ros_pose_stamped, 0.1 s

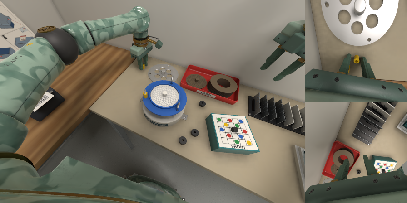R 585 -257 167, 1 1 -100, -84 -54 -1, 42. L 668 218 17, 1 0 -100, -96 29 -1, 30. Base. Head 17 56. Camera 205 21 407, 54 17 -83, 30 -95 0
right_pose: {position: {x: 0.5849, y: -0.2575, z: 0.1666}, orientation: {x: -0.877, y: 0.481, z: 0.000, w: 0.005}}
right_gripper: {position: 0.0416}
left_pose: {position: {x: 0.6678, y: 0.2181, z: 0.0166}, orientation: {x: -0.596, y: 0.803, z: -0.002, w: 0.004}}
left_gripper: {position: 0.0300}
base: {forward: 0.0000, left: 0.0000, turn_left: 0.000}
head: {pan: 0.302, tilt: 0.972}

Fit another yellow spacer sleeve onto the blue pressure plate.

right_pose: {position: {x: 0.5848, y: -0.2574, z: 0.1666}, orientation: {x: -0.877, y: 0.481, z: 0.000, w: 0.005}}
left_pose: {position: {x: 0.6674, y: 0.2180, z: 0.0166}, orientation: {x: -0.596, y: 0.803, z: -0.003, w: 0.004}}
left_gripper: {position: 0.0060}
base: {forward: 0.0000, left: 0.0001, turn_left: 0.000}
